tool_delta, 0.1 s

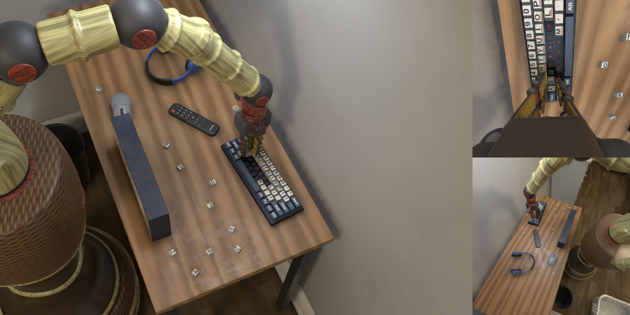R 107 1347 851, 0 100 0, -87 0 -50, 20. Base. Camera 1401, 4 85 52, 100 -5 0

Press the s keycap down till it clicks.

R500500497501500500480 B500500500
